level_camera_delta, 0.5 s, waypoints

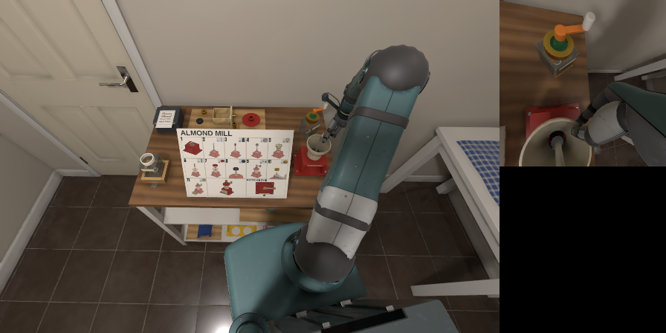R 314 707 564, -43 80 -41, 58 60 55, 0, tips 15 40 123, 16 52 126, 6 44 69. Base. Head -12 58. Camera 1703, 0 85 52, 100 0 0

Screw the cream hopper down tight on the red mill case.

R510500465500586500500t501514495i504481492m500500496 B500500500 E501500
